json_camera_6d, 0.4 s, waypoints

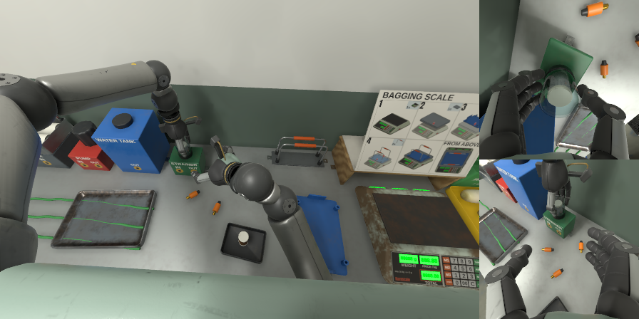R -90 15 582, -51 -13 85, 77 -52 38, 89, tips 0 -55 145, 23 53 147, 0 53 146, -23 53 147. L -230 -53 774, 1 58 81, 25 78 -57, 56, tips 0 38 145, 23 -31 147, 0 -35 147, -23 -31 147. Base. Head 3 54. Camera 1514, 0 -59 -81
{"right": {"position": [-0.090, 0.015, 0.582], "rotation": [-0.392, -0.846, -0.360, 0.768, -0.517, 0.379], "gripper": 0.089, "thumb": [0.000, -0.055, 0.145], "index": [0.023, 0.053, 0.147], "middle": [0.000, 0.053, 0.146], "ring": [-0.023, 0.053, 0.147]}, "left": {"position": [-0.230, -0.053, 0.774], "rotation": [0.967, -0.211, 0.142, 0.254, 0.784, -0.566], "gripper": 0.056, "thumb": [0.000, 0.038, 0.145], "index": [0.023, -0.031, 0.147], "middle": [0.000, -0.035, 0.147], "ring": [-0.023, -0.031, 0.147]}, "base": [0.000, 0.000, 0.000], "head": [0.053, 0.942]}

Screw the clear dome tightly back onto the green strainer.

{"right": {"position": [-0.090, 0.015, 0.583], "rotation": [-0.386, -0.849, -0.361, 0.776, -0.510, 0.371], "gripper": 0.091, "thumb": [0.000, -0.055, 0.145], "index": [0.023, 0.053, 0.147], "middle": [0.000, 0.053, 0.146], "ring": [-0.023, 0.053, 0.146]}, "left": {"position": [-0.230, -0.052, 0.774], "rotation": [0.978, -0.174, 0.114, 0.208, 0.794, -0.571], "gripper": 0.037, "thumb": [0.000, 0.009, 0.137], "index": [0.023, -0.019, 0.144], "middle": [0.000, -0.020, 0.144], "ring": [-0.023, -0.018, 0.144]}, "base": [0.000, 0.000, 0.000], "head": [0.053, 0.942]}
